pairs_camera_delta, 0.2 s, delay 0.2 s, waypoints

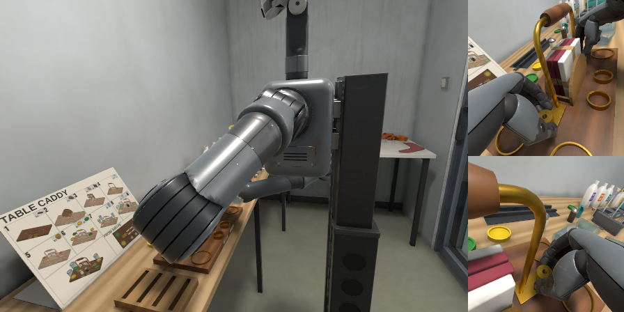R -81 227 1030, -29 93 21, -33 -30 90, 24, tips 17 26 124, 25 67 124, 6 67 124, -13 42 57. L -149 291 820, 34 82 47, 48 28 -83, 22, tips 17 -28 123, 25 -65 124, 6 -68 124, -13 -41 58. Base. Camera 545, -6 -96 -27

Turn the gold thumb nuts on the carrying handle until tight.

R: position x=+0 y=+0 z=+0 rotation rx=-1.8 ry=-29.9 rz=-8.5 grip=+6 thumb thumb_x=-1 thumb_y=-3 thumb_z=-1 index index_x=+0 index_y=+2 index_z=+1 middle middle_x=+0 middle_y=+3 middle_z=+0 ring ring_x=+0 ring_y=+0 ring_z=+0 | L: position x=+1 y=+0 z=+1 rotation rx=-2.4 ry=-29.8 rz=-8.3 grip=+3 thumb thumb_x=+0 thumb_y=+1 thumb_z=-1 index index_x=+0 index_y=-2 index_z=+0 middle middle_x=+0 middle_y=-2 middle_z=+0 ring ring_x=+0 ring_y=+0 ring_z=+0 | base forward=+0 left=+0 turn_left=+0.0
